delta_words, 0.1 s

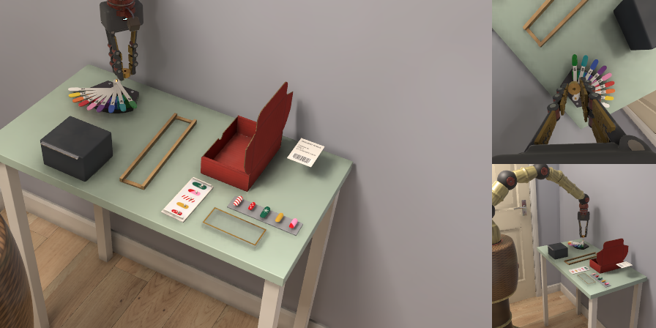R -232 923 1393, 1 100 0, -86 0 -51, 24. Camera 1043, 5 66 75, 100 -8 0

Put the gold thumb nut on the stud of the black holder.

R left 23 down 14 away 36 tipaway 1 close 24
